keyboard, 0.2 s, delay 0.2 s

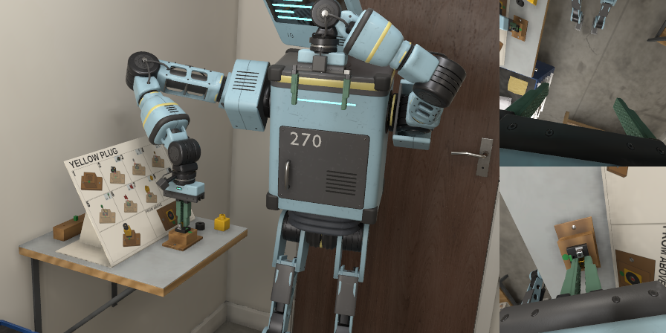R -160 653 1677, 1 100 0, -90 1 44, 9. L 179 251 1475, 0 100 0, 96 0 -29, 110. Base. Camera 714, 1 27 96, 100 -5 0

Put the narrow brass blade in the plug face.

R> z14
